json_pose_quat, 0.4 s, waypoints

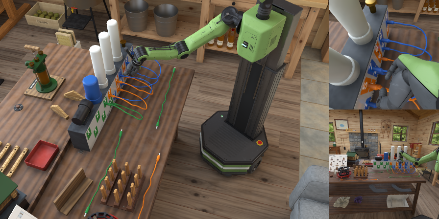R 608 -488 968, 65 -20 -73, -74 -39 -55, 12, tips 18 29 106, 17 69 108, 7 43 75, -10 40 66. Base. Camera 1452 685 2345, -46 -46 -76, -71 71 0
{"arm": {"position": [0.608, -0.488, 0.968], "rotation": [0.115, -0.758, 0.540, -0.348], "gripper": 0.012, "thumb": [0.018, 0.029, 0.106], "index": [0.017, 0.069, 0.108], "middle": [0.007, 0.043, 0.075], "ring": [-0.010, 0.040, 0.066]}, "base": [0.000, 0.000, 0.000]}

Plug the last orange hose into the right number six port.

{"arm": {"position": [0.619, -0.495, 0.992], "rotation": [0.121, -0.748, 0.539, -0.369], "gripper": 0.010, "index": [0.018, 0.065, 0.108], "ring": [-0.010, 0.041, 0.065]}}
